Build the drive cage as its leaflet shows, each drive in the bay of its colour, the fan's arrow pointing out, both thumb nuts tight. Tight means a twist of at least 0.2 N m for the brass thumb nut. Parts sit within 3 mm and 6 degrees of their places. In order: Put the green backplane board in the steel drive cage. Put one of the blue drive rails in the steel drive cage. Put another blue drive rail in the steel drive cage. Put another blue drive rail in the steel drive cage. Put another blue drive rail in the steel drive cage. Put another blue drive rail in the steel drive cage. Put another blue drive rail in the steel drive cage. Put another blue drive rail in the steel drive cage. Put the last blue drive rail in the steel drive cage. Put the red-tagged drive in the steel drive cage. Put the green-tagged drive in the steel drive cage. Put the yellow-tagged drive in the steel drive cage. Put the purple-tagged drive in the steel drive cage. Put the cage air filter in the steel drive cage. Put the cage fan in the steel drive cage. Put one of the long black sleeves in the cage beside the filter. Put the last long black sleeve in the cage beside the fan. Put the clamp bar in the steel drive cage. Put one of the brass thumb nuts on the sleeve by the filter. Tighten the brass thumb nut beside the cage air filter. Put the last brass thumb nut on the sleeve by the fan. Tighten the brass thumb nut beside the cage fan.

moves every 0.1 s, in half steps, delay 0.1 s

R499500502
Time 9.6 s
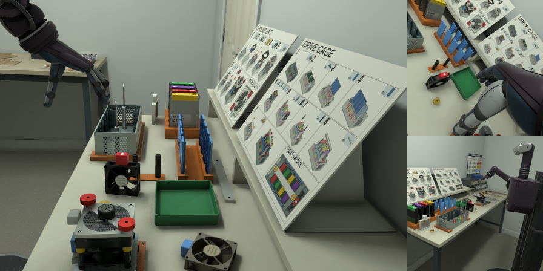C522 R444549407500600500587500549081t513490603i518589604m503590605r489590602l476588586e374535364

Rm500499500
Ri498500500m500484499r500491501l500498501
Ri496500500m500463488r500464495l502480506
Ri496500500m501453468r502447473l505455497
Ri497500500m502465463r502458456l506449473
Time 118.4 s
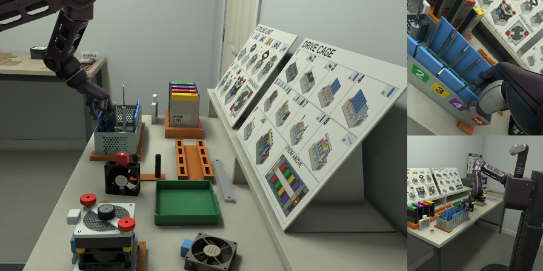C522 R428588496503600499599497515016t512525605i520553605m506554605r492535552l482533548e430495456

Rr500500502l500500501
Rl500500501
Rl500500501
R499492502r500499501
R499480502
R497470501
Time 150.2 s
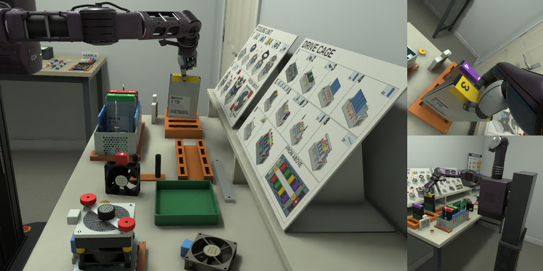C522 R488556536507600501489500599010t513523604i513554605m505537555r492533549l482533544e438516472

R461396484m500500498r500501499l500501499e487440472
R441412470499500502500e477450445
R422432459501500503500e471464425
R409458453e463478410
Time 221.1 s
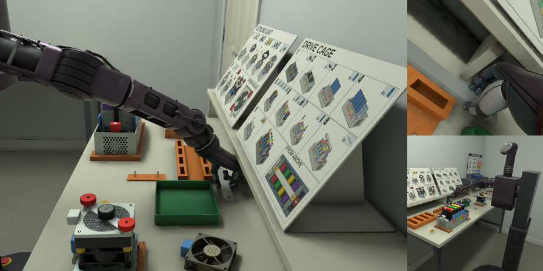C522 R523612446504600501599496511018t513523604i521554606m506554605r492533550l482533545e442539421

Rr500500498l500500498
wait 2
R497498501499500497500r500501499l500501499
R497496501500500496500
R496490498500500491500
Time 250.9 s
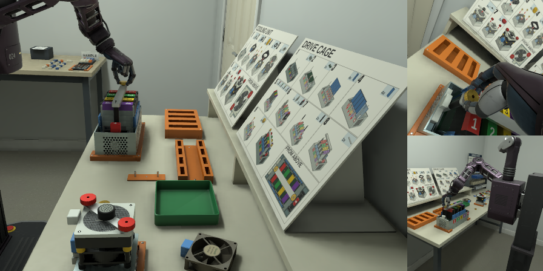C522 R436570540500600500598500480018t514523604i520553606m505555606r491536547l481535543e413488491

R496498500498608499500e483500589
R495500502498586499500t501509498i499493498m500495498e487506565
R493500501500550500500t500501500i500501500m500501500
R493500501500496500500t500498500i500503500m500503500e501502498
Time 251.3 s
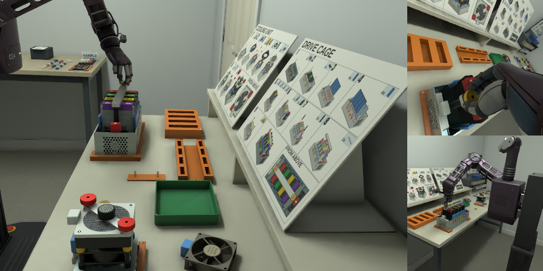C522 R436570540500600500566500425019t514522604i520553606m505555606r491536547l481535542e410487504

R496500500499442502500t500496500i499504500m500504500e506494463
R497500501499404502500t500492500i500510499m500507500r500500501l500500501
R497498501500388500500t499495500i499509499r500497503l500499503
R496500500500386500500i500505499m500503500r500498505l501498505e518510400
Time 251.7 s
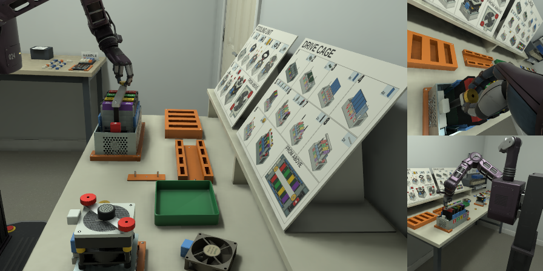C522 R436570540500600500591500458032t514517605i520561606m505561606r491535548l481535543e411485494

R497500501500388500500i500500499r500499503l501499503e524532381
R500500500500388500500i500498500r500500502
R500500500500388500500r500500502l500500501
R497500501500392500500
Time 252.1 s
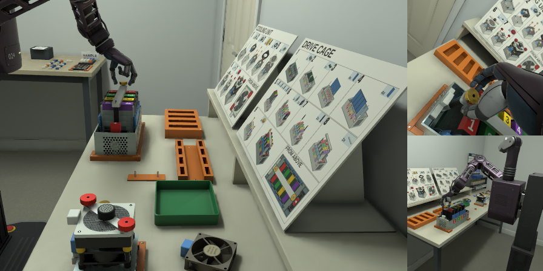C522 R436570540500600499594501535035t513516605i520563605m505563606r492534552l482533547e414491472

R497498501502398501500r500500502l500500501e489508438
R497498501501406503500r500500502l501500501
R501498503502422501500l501500501e490486493
R505496504503438499500l500500501e504518482
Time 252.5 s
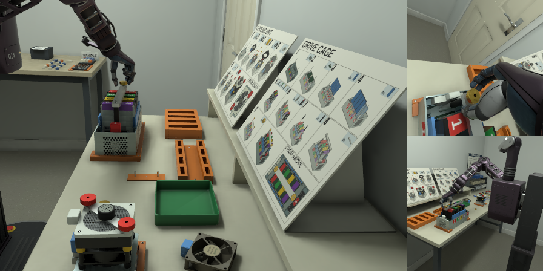C522 R435570540499600498550502587034t513516605i520563605m505563606r492533554l482533548e412489466

R503498504503446499500r500500501l500500501e518568457
R501500503500442500500t500505500i500495500m500494500l500500502e525604450
R500500500500426500500e527624462
R500500500500410500500t500505500i500495500m500494500
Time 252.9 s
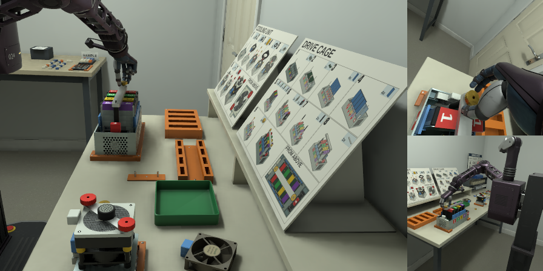C522 R436570540500600499512501599029t513518605i520560605m505560606r492533555l482533550e416507458

R497500501500398500500t499504500i500495500m500494500
R496500503500392500500t499504500i500495500m500496500
R496500503500420500500t500502500i500495500m500499499
R496500503500460500500i500499500m500497499
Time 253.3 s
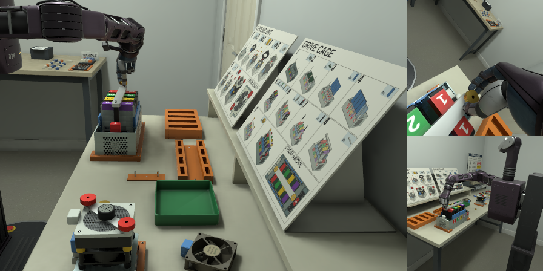C522 R436570540500600500446500584022t513521605i520555606m505555606r492533555l482533550e421521465

R497500501499520497500t500510498i499497499m500494498r500501499l500500499e495484487
R497500501499572497500t501517495i499494498m500491497r500500497l500500498
R498498499501600498500t501516495i499495498m499493497l501500498
R497498501500602500500i499494498m499492497r500500498l501500498e477434460
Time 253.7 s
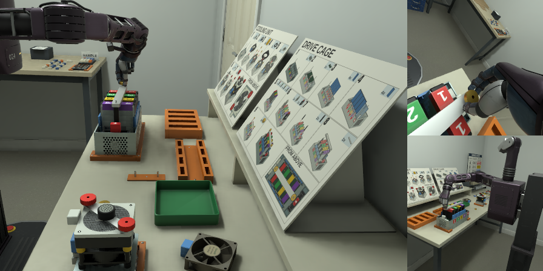C522 R436570540501600499466501594019t512522605i520554605m506554606r492534554l482533549e418516459

R499498502500594500500t502516495i499493497m499490496r500500498l501500498
R496498503501584498500t502517495i499491498r500500498
R496498500501576498500r500500498l500500498e485440508
R496500500500578500500r500500498l500500498e499494502
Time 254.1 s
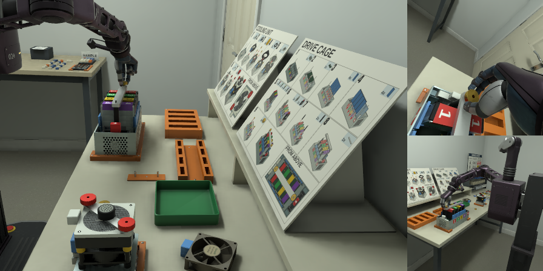C522 R436570540500600499533501594018t512523604i520554605m505555606r492533551l482533546e415501458

R497500501500588500500i498492497m500489496r500500498e511528505
R497498501501600498500
R497498501501608498500t503516495r500501498l500501498
R496498503501612498500e515476582
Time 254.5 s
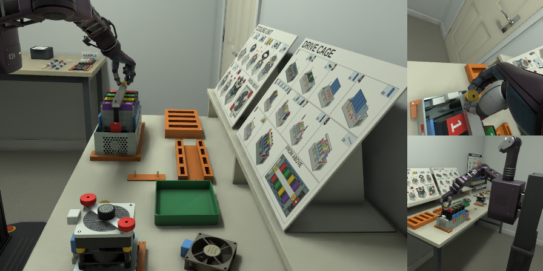C522 R436570540499600499578501562018t513524604i520555605m505555606r492533549l482533545e417505463

R496498503500614500500e499432616
R495498502498614499500e480406638
R496498500496614498500e462408648
R496498500496612498500i499490497r500501499l500501499e456434636
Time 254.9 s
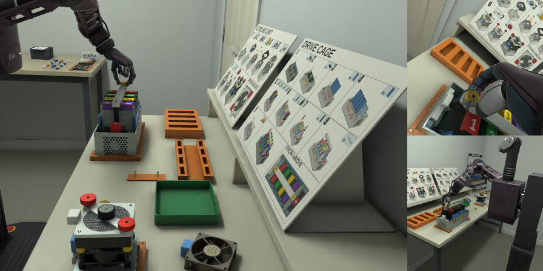C522 R436570541499600501599501489018t513524604i520555605m505555606r492534548l482534543e415490488

R496498500498614499500
R496498500498602499500t500510497i499494498m500493497e483504578
R496498500497564501500t500503500i499499500m500498500r500499501l500499501
R496498500497516501500t500499500i499502500m500502500
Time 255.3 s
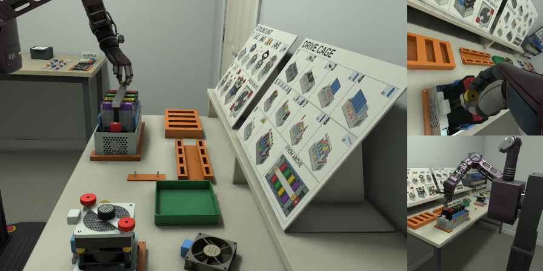C522 R436570540500600500565500424019t514523604i520555605m505555606r492535547l482535543e410488504

R496498500500456500500t500497500i500504500m500504500e507496470
R496498500500412500500t500494500i500506500m500508500r500500501e504482444
R496500498500392500500t499493500i500507500m500508499r500500503l501499503
R497500501499388502500t499496500i500504500m500504499r500499503e513500407
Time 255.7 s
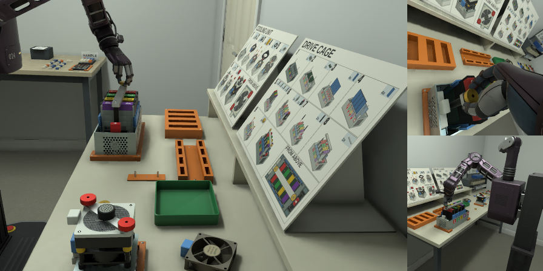C522 R436570540500600499593500462032t513518605i520561606m505563606r492534549l482534544e411485496

R497500501499388502500r500500505e526530382
R499500502502388501500m500499500l500500501
R500500500502388501500l500500501
R498500499500390500500r500500502l500500501
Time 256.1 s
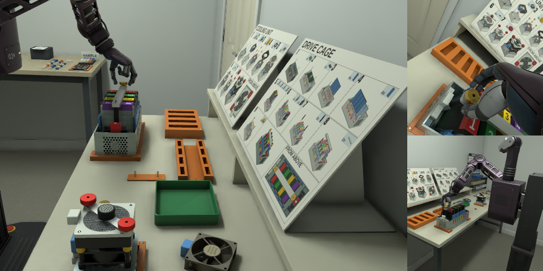C522 R436570540500600499596501529035t513516605i520563605m505563605r492534553l482533547e414490474

R497498501500396500500l500500501e491512430
R497500501502404501500l500500501
R499498502502418501500l500500501e487482490
R503496504503434499500l500500501e498502490
